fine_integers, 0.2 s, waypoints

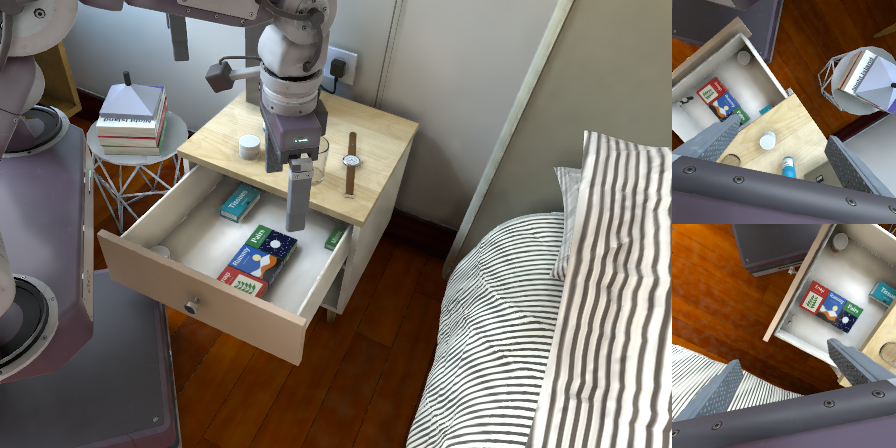R 425 -89 375, 0 0 -100, 0 100 0, 110. L 325 296 416, 0 0 -100, 0 100 0, 110. Camera 282 -576 841, 30 63 -71, 94 -31 12
42510,-8864,37548,5,-31415,8,11000,32542,29632,41596,-5,-31396,4,11000

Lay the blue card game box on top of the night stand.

42530,-8868,37541,-1,-31422,0,11000,35095,24577,35596,2856,-31293,-63,11000
